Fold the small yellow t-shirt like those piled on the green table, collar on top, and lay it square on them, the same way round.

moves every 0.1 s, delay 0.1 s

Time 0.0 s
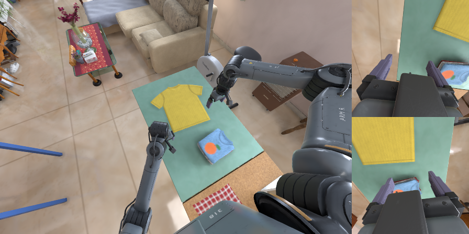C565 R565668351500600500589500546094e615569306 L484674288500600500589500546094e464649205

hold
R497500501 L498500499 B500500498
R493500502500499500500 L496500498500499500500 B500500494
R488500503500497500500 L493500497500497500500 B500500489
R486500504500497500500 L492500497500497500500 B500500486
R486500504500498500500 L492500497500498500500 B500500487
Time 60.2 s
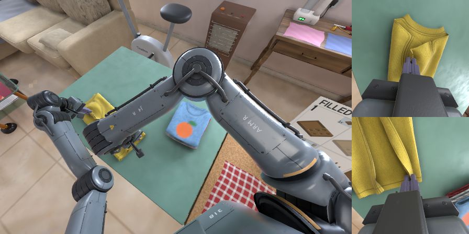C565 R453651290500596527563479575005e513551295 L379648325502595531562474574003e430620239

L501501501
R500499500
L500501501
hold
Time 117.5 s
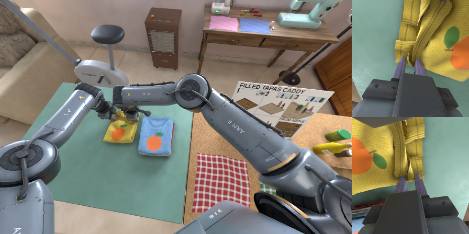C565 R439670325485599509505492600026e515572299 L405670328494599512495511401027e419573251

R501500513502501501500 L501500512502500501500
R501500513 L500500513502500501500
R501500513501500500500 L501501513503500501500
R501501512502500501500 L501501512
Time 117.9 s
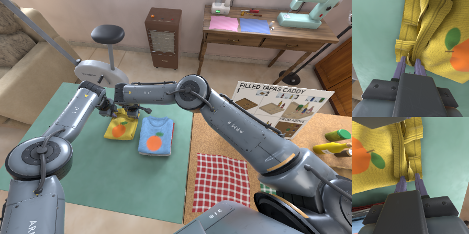C565 R440670331485598512506489599026e515573299 L405670334493599514495514401027e425576254

R500501511 L500500511502500501500
R501500510502500500500 L502500510503501501500
R500500509502500500500 L500501508
R499500506 L499500506502500500500
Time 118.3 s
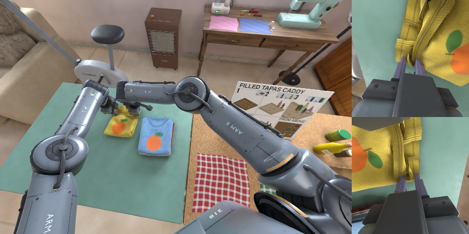C565 R440670336484598514506487599026e514574298 L405670338492598518494517402027e430579256

R501499504501500501500 L501499504
R500494503 L500494503
R500489502501500500503 L500490503501500501503
R500485502e501487501 L500485503
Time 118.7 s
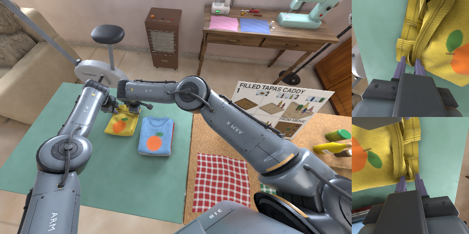C565 R440669338483597515506485599026e515573299 L405669340492598519494519402027e432580256

R500482501500500500504e503484502 L499481501
R500479501 L499479501
R500480501 L500480500
R500487500 L501487500
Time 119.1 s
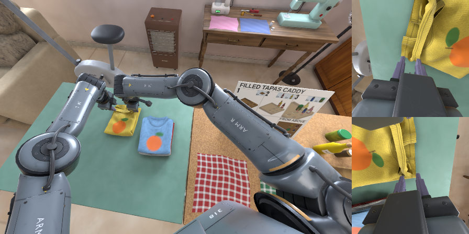C565 R440661339483597516506485599030e516567300 L405661341491598520494520402030e429574256

hold
hold
hold
hold
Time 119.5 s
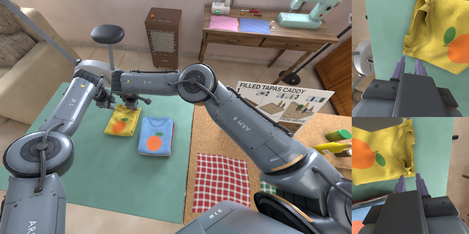C565 R440657339483597516506485599030e517565300 L405657341491598520494520402030e428571256

hold
hold
hold
hold
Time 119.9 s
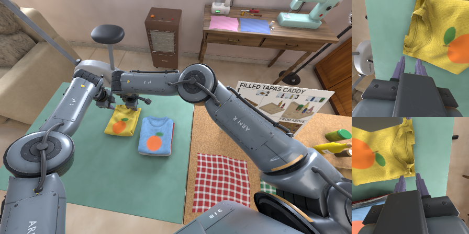C565 R440657339483597516506485599030e517565300 L405657341491598520494520402030e428571256

hold
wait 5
R500500499 L500500499
R499500495500500499500 L499501494499500499500
R498500490500501499503 L498500490499500499503
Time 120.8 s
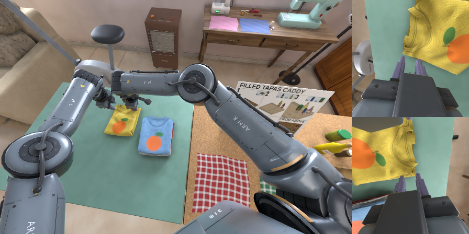C565 R440657338483597516506485599030e517565300 L405657340492598520494519402030e427571255

R496500485500501499500 L497499486500501499500
R496500483500501498505 L498499483500501499505
R495499480500501498500 L498500481499501499500
R496499479499501498500 L498500480499501498505
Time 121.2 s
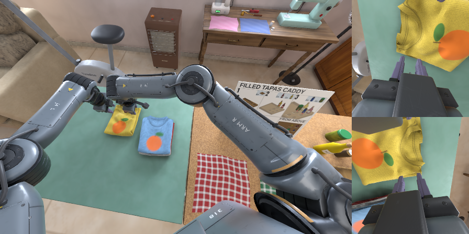C565 R438657332486598516507485599035e515564299 L404657334493598519493519402035e417567250

R496500478499502498500 L498500478499501498500
R495500476500502498504 L497499477499502498500
R495500475500501498500 L497500476499502498500
R495500476500501497500 L498500475499501498505
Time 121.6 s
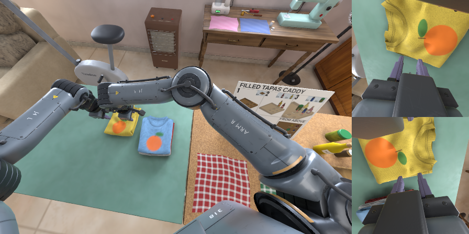C565 R436657321489598516509485598039e512564296 L403657324496598518492518402037e406564242

R495500476500502497500 L498500476499501498500
R495500476500502498504 L497500477499501498500
R496500477500501498500e491496490 L497500478499501498500
R496500479500501498500 L498500479499502498503
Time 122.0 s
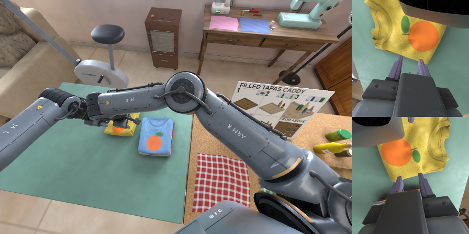C565 R434657311493598516511485598043e508564292 L402657313499599517491517402042e397562234

R496499481500501498500 L498500480
R496500482499501498503 L498500483499501499500
R497500485 L498499486499501499500
R498500488500501499500 L499499489499501499500
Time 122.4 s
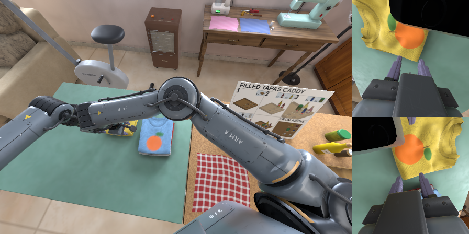C565 R432657302496599516512485598046e504563288 L401657305501599516489516402045e392562226

R499500493 L500500493
hold
hold
hold
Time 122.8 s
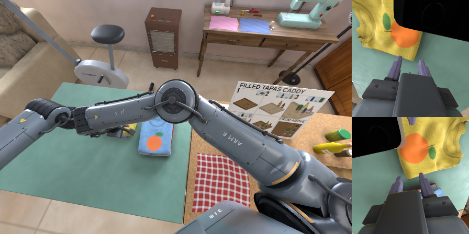C565 R432657300497599516513484598046e503563286 L401657302502599515488515402045e390561224

R500503500 L500503500
R500506500 L500507500
R500509500 L500509500
R500511500 L500510501
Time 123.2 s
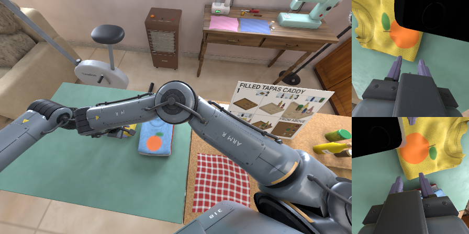C565 R432659300497599516513485598046e503564286 L401659303502599515488515402045e390562224

R500512500 L500512501
R501512500 L500513500
R501512500 L500513500
R500513500 L501513500
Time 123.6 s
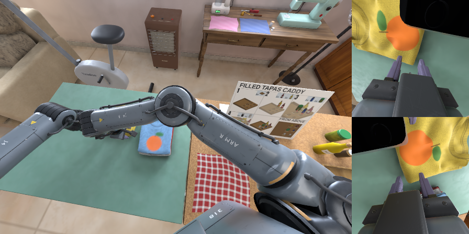C565 R432664300497599516513484598046e502568286 L401664303502599515488515402045e391565225

R500512500 L500512501
R500511500 L500511501
R500509500 L500509500
R500507500 L500507500
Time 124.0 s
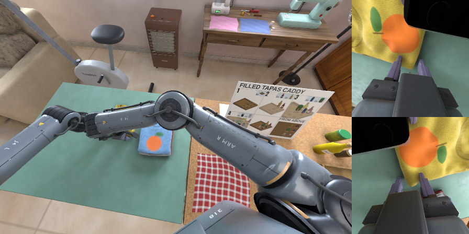C565 R432670300497599516513485598046e502571285 L401670303502599515488515402045e391568226

R500504500
L500501500
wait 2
R500501500 L500501500
R500502500 L500503500
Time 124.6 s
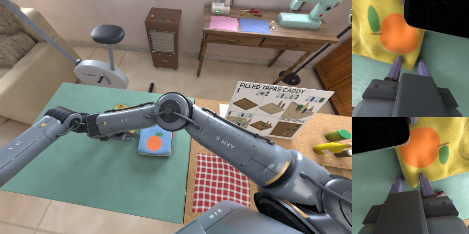C565 R432671300497599516513484598046e502573284 L401671303502599515488515402045e391569226

R500503500 L500504500
R500503500 L500503500
R500503500 L500503500
R500503500 L500504500
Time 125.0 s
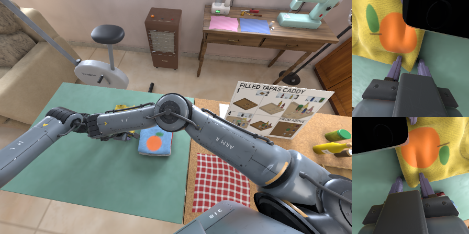C565 R432672300497599516513484598046e501573284 L401672303502599515488515402045e392570227

R500503500 L500504500
R500503500 L501504501
R501503500
hold
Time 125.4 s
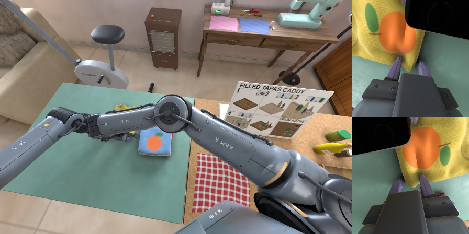C565 R432673300497599516513484598046e501574284 L401673303502599515488515402045e392571227

hold
L501503500
R501502500500500500494 L501503500501500500495
hold
hold
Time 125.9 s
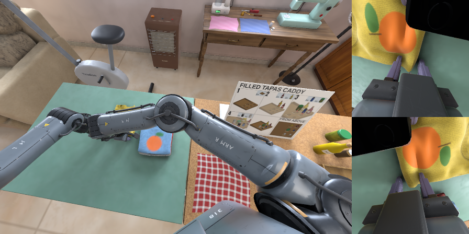C565 R432673300497599516513484598046e501574284 L401673303502599515488515402045e392571227

hold
L500502499
L500503499
R500503499500500500494 L501503499499500500494
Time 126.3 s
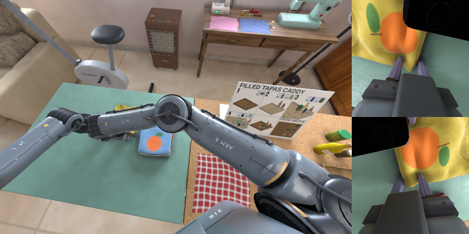C565 R432673300497599516513484598040e501574284 L401673304502599516488516402040e392571227

L501503499
R501502498 L501504498
hold
R501503499499500500493 L501504498500500500493
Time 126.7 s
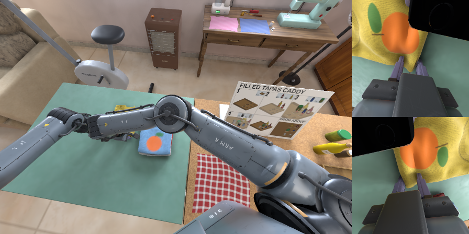C565 R432673300497598517513483598034e501574284 L401673304502599516488516402035e392571227

hold
hold
hold
R501504497499500500493 L500505497499500500493
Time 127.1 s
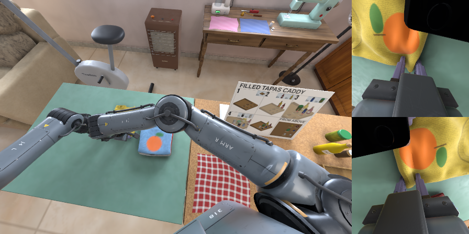C565 R432673300497598517513483598028e501574284 L401673304502599517488517402028e392571227

hold
hold
R501503497499500500490
R501503497499500500492 L501505496498500500492
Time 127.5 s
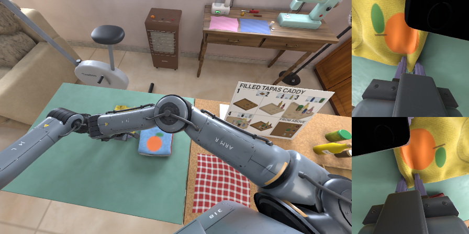C565 R432673301497598517513483598023e501574284 L401673304502599517488517402023e392571226

hold
R502505496 L501505496
R501501498500500500500 L501501498500500500500
hold
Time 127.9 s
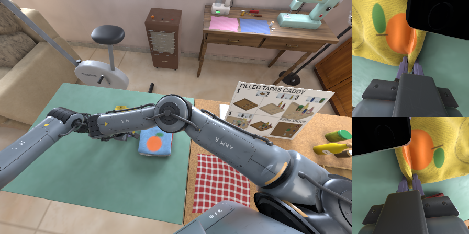C565 R432673301497598517513483598016e501574284 L401673304502599516488516402017e392571227

hold
hold
hold
R501502498499500500493 L501502498499500500494
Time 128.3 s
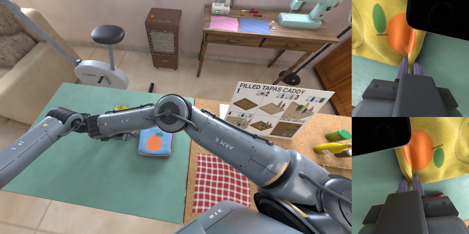C565 R432672301497598518513483598016e501574284 L401672304502599517488517402016e392571227

hold
L501502499500500500493
L501502498500500500504
L501503498499500500490
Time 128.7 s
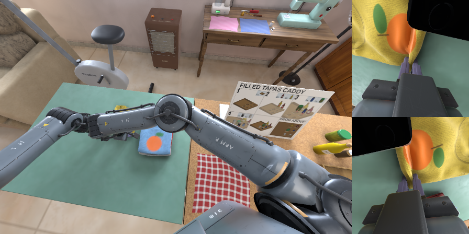C565 R432672301497598517513483598015e501574284 L401672305502599517488517402011e392571227

hold
hold
L501502498500500500509
R501503498500500500496
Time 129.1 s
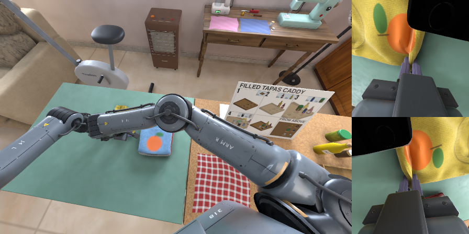C565 R432672301497598517513483598012e502574284 L401672304502599516488516402008e392571227

R501503498500500500508
hold
R501501499500500500500 L501501499
hold
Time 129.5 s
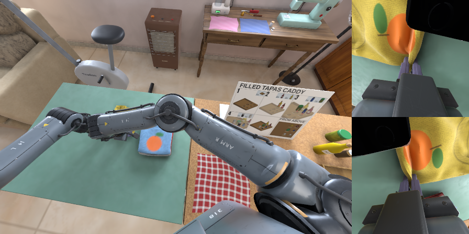C565 R432672301496598518513483598010e501574284 L401672304502599516488516402011e392570227

hold
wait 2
R501501499500500500494 L501501499500500500494
R501501499500500500494 L501501499500500500494
R501501500499500500494 L500501500500500500494
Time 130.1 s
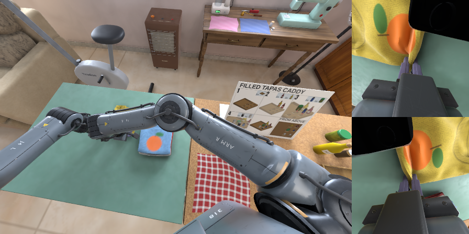C565 R432672301496598518513482598011e502573284 L401672304502599516488517402011e392570227

hold
L501501499
hold
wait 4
R501499501 L500498501
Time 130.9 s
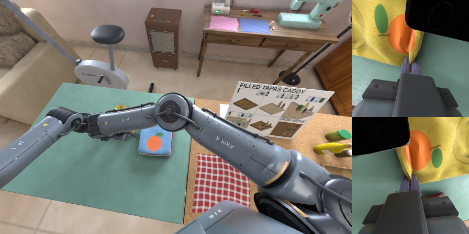C565 R432672301496598517513483598008e502573284 L401672304502599517488517402008e392570227

R501496502 L501495502
R501493504500500499500 L501493504
R501491505 L501491505
R500490506 L501489506499500500500
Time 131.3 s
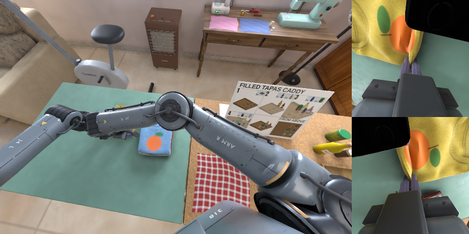C565 R432669302497598517513483598008e502572285 L401670305502599516488516402008e392569227

R501489507499499500500 L501488507
R502488508 L501487509
R502487509499500500500 L501487509499500500500
R501486510 L502487510
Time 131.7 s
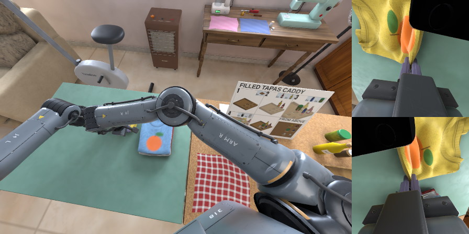C565 R433664305497599516512484598008e503569286 L402664309502599515488515402008e394567230

R501486511499500501500 L502485511498500500500
R502486512 L502484512
R503485513499500501500 L503485513499500500500
R503485513498500501500 L502486513499500500500
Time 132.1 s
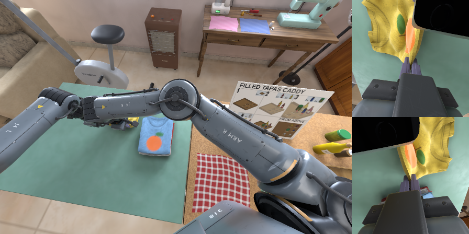C565 R433658310496599515513486598008e505566289 L403657314502599513488513402008e398564234

R503485514 L502485513498500500500
R502485514499500501500 L503485514
R503486514499500501500 L503486515499500501500
R504487514499500500500 L503487514
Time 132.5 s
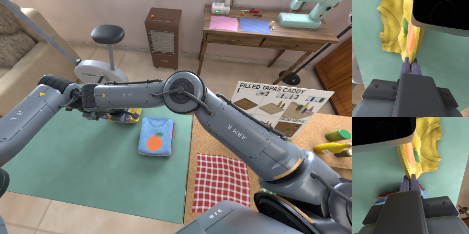C565 R434651316494599513513488598008e508562291 L404651320502599511488511401008e404562240

R503487513499500500500 L503488513499500500500
R502488513499500501500 L501488513499500500500
R502489512499500501500 L502489512499500500500
R502491511 L502491511499500501500
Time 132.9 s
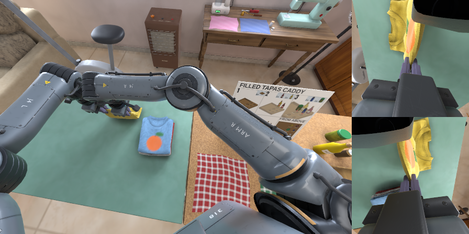C565 R436645322493599511513490599008e509560292 L405645326502600510488510401008e412560246

R502493509499500500500 L502493509499500501500
R501496505 L501496505
hold
hold
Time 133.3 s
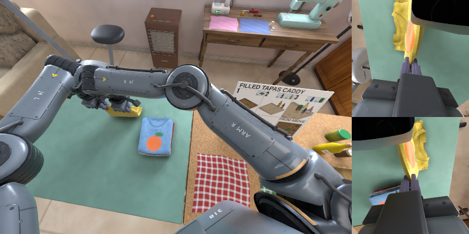C565 R436643325493599510513491599008e509559292 L406643329501600509488509401008e419560251

hold
hold
R501499500
R500496500e502492501 L500496500e500495500
R500491500e501487501 L500490500e500489500
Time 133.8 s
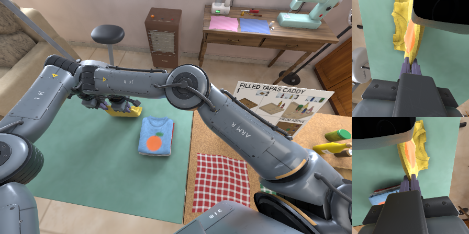C565 R436643325493599510513491599008e509559292 L405643329501600508488509401008e420560251

R500484501e501483501 L499484500e500483500
R500479501e501479501 L499480500e500479500
R500475500e501476500 L500475500e500476500
R500473500e501475500 L500472500e500475500
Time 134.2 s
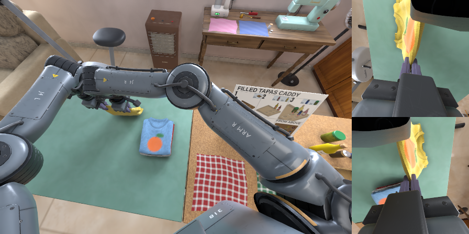C565 R436643325493599510513491599008e509558293 L405643329501600508488508401008e419560251

R500474500e501476500 L500474500e500476500
R500478500e501478500 L500478500e500478500
R500480500e500480500 L500481500e500480500
R500480500e500481500 L500481500e500480500
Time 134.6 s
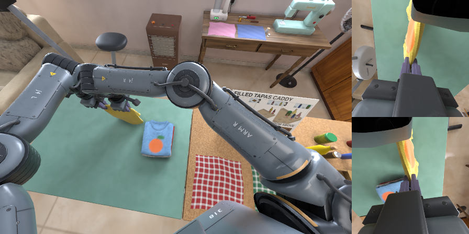C565 R436641325493599510513491599008e510557292 L405641329501600509488509401008e419559251

R499480500e501481501 L500480500e500481500
R500482500e501481501 L500481500e500481500
R500481500500500500500e501480501 L500481500e500481500
R500480500e500480500 L500480500e500480500
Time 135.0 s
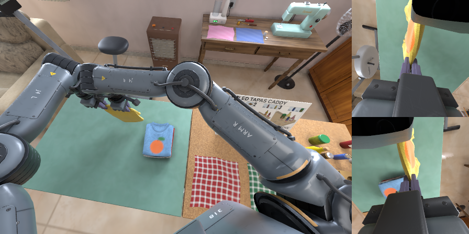C565 R436641325493599510513491599008e510557292 L405641329501600509488509401008e419559251

R500481500e500481500 L500481500e500481500
R500483500e500482500 L500483500e500482500
R500486500e500484501 L500486500e500484501
R500491500e500489501 L500491500e499489500
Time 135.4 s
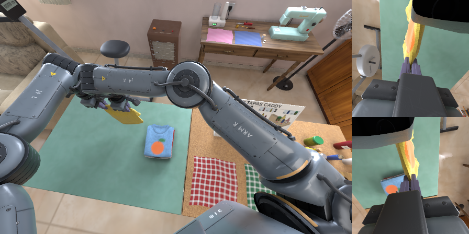C565 R436641325493599510513491599008e510557293 L405641329501600508488509401008e419559251

hold
hold
hold
hold
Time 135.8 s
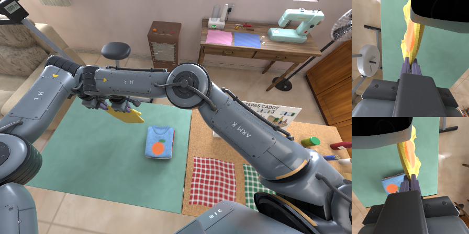C565 R436643325493599510513491599008e509558293 L406643329501600508488508401008e419560251

hold
hold
R500500500
hold
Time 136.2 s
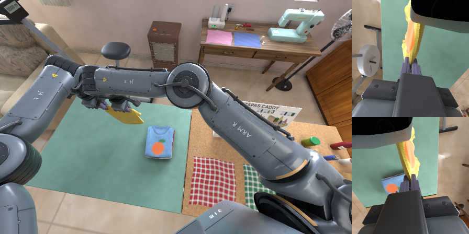C565 R436643325493599510513491599008e510558293 L406643329501600509488509401008e419560251

hold
hold
L500500500
hold
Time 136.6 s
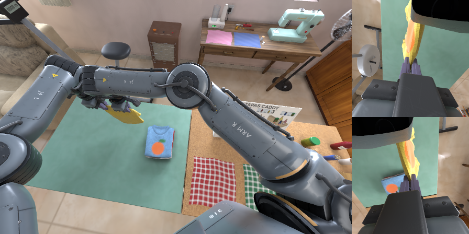C565 R436643325493599510513491599008e509558293 L405643329501600508488509401008e419560251

hold
hold
hold
hold
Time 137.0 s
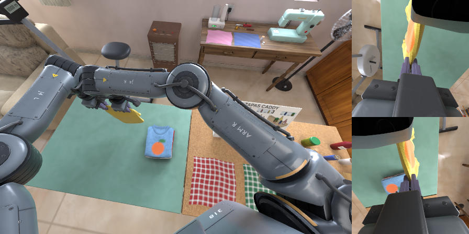C565 R436643325493599510513491599008e509558293 L405643329501600508488508401008e419560251

hold
hold
hold
hold
